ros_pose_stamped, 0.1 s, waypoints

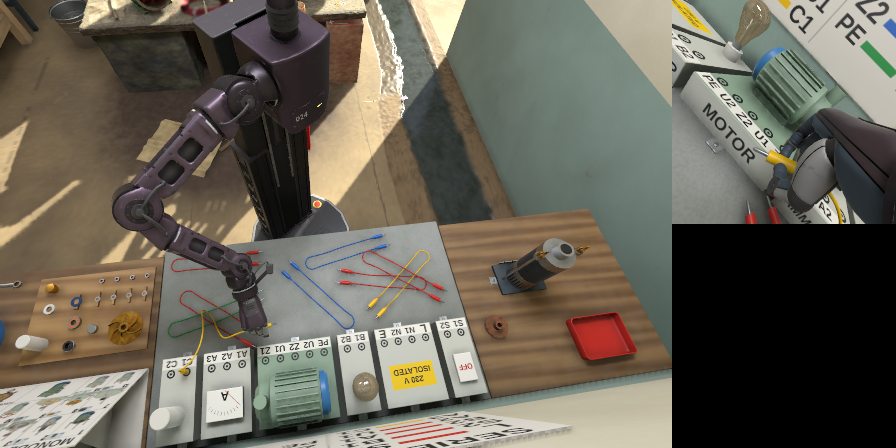R 400 -432 88, 28 -13 -95, 88 -36 31, 2, tips 15 27 90, 16 46 91, 5 38 52, -9 35 47, -18 35 43. Base. Camera 623 -422 1026, -31 34 -89, 69 72 3
pose: {position: {x: 0.4005, y: -0.4317, z: 0.0881}, orientation: {x: 0.821, y: 0.549, z: 0.082, w: 0.132}}
gripper: {position: 0.0018}
thumb: {thumb_x: 0.0147, thumb_y: 0.0272, thumb_z: 0.0902}
index: {index_x: 0.0156, index_y: 0.0457, index_z: 0.0914}
middle: {middle_x: 0.0054, middle_y: 0.0376, middle_z: 0.0525}
ring: {ring_x: -0.0086, ring_y: 0.0353, ring_z: 0.0473}
little: {little_x: -0.0183, little_y: 0.0353, little_z: 0.0429}
base: {forward: 0.0000, left: 0.0000, turn_left: 0.000}

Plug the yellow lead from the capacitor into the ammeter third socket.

pose: {position: {x: 0.3893, y: -0.4901, z: 0.1144}, orientation: {x: 0.730, y: 0.631, z: -0.006, w: 0.263}}
gripper: {position: 0.0000}
thumb: {thumb_x: 0.0183, thumb_y: 0.0493, thumb_z: 0.0761}
index: {index_x: 0.0202, index_y: 0.0267, index_z: 0.0754}
middle: {middle_x: 0.0054, middle_y: 0.0371, middle_z: 0.0532}
ring: {ring_x: -0.0080, ring_y: 0.0347, ring_z: 0.0472}
little: {little_x: -0.0177, little_y: 0.0345, little_z: 0.0427}
base: {forward: 0.0001, left: 0.0002, turn_left: 0.000}
